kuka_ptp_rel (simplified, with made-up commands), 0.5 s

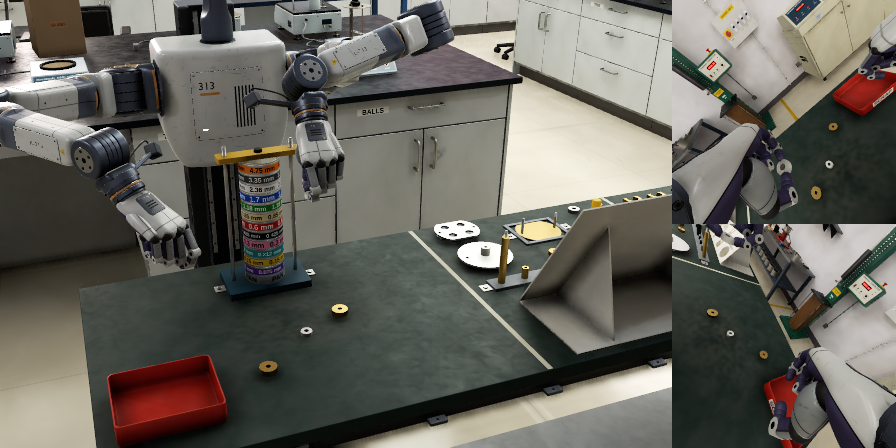R joints 102 53 -102 94 99 -49 -2, 614 -205 178, 2 2 -100, 74 67 3, 19, tips 17 24 106, 17 71 108, 6 44 75, -10 40 66, -21 39 59. L joints 119 30 -109 108 74 -68 79, 567 59 244, 4 -1 -100, -100 8 -4, 8, tips 18 -30 106, 18 -61 108, 6 -44 68, -10 -42 60, -21 -40 55. Torso joints 599. Base. Camera 1772 -300 800, -85 29 -43, 32 95 -1

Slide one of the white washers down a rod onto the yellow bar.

R: PTP_REL {A1 -10.15, A2 -0.22, A3 0.85, A4 -8.09, A5 7.32, A6 4.52, A7 -19.95}
R: GRIP(19.3)
L: PTP_REL {A1 13.72, A2 3.73, A3 8.18, A4 13.63, A5 14.15, A6 -12.72, A7 9.07}
L: GRIP(5.5)
